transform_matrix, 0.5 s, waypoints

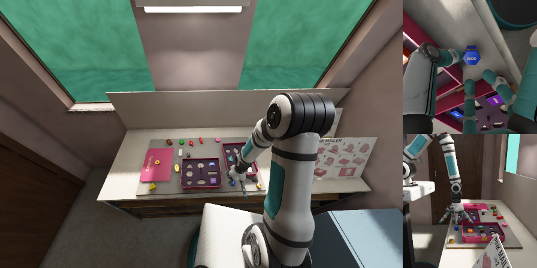R 393 60 82, 0 0 -100, -26 97 0, 41, tips 0 -29 146, 113 -37 129, 16 23 147, -17 23 146, -108 -35 133. Base. Camera 17 203 921, 64 13 -75, 20 -98 0
matrix: -0.967 -0.256 0.001 0.393 -0.256 0.967 -0.003 0.060 0.000 -0.003 -1.000 0.082; gripper: 0.041; thumb: 0.000 -0.029 0.146; index: 0.113 -0.037 0.129; middle: 0.016 0.023 0.147; ring: -0.017 0.023 0.146; little: -0.108 -0.035 0.133
base: 0.000 0.000 0.000

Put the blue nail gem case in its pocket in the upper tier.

matrix: -0.986 -0.165 -0.002 0.391 -0.166 0.986 0.004 0.061 0.001 0.004 -1.000 0.043; index: 0.112 -0.037 0.129; middle: 0.017 0.023 0.147; ring: -0.016 0.023 0.146; little: -0.112 -0.036 0.129
